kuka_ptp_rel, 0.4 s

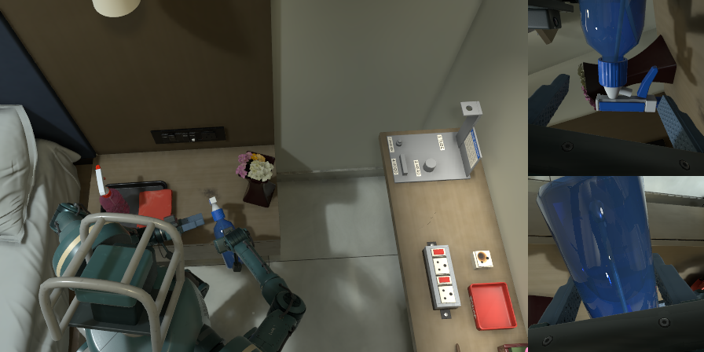R joints 47 -3 -96 62 52 -48 11, 375 147 434, 8 36 -93, -90 43 9, 71. L joints 3 48 -69 71 53 59 49, 364 263 471, 88 -48 -1, 26 48 -84, 100. Torso joints 182. Base. Camera 57 -359 2110, 31 31 -90, 65 -76 -3

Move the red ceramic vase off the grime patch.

R: PTP_REL {A1 -1.73, A2 4.32, A3 1.22, A4 5.76, A5 -6.09, A6 6.85, A7 3.52}
R: GRIP(60.9)
L: PTP_REL {A1 0.41, A2 0.88, A3 -0.12, A4 0.58, A5 0.22, A6 0.26, A7 2.97}
